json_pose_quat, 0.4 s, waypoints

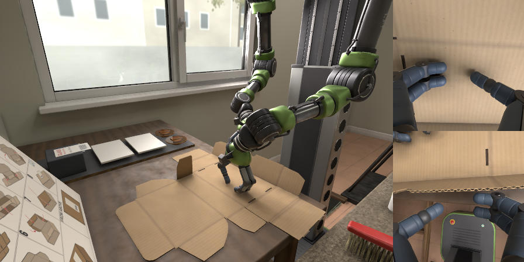R 339 -44 33, 51 22 -83, 14 -97 -18, 42, tips 0 -30 129, 12 29 131, -12 29 130. L 496 69 5, 14 0 -99, 2 -100 0, 34, tips 0 26 130, 12 -25 131, -12 -25 131. Base. Camera 926 486 410, -54 -77 -34, -82 58 -2
{"right": {"position": [0.339, -0.044, 0.033], "rotation": [0.104, -0.956, -0.044, -0.270], "gripper": 0.042, "thumb": [0.000, -0.030, 0.129], "index": [0.012, 0.029, 0.131], "middle": [-0.012, 0.029, 0.130]}, "left": {"position": [0.496, 0.069, 0.005], "rotation": [0.001, 0.998, 0.009, 0.068], "gripper": 0.034, "thumb": [0.000, 0.026, 0.130], "index": [0.012, -0.025, 0.131], "middle": [-0.012, -0.025, 0.131]}, "base": [0.000, 0.000, 0.000]}

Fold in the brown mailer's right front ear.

{"right": {"position": [0.364, -0.100, 0.028], "rotation": [0.102, -0.968, -0.084, -0.214], "gripper": 0.046, "thumb": [0.000, -0.032, 0.129], "index": [0.012, 0.031, 0.130], "middle": [-0.012, 0.031, 0.130]}, "left": {"position": [0.492, 0.071, -0.005], "rotation": [0.003, 0.998, 0.009, 0.064], "gripper": 0.037, "thumb": [0.000, 0.025, 0.130], "middle": [-0.012, -0.030, 0.136]}, "base": [0.000, 0.000, 0.001]}
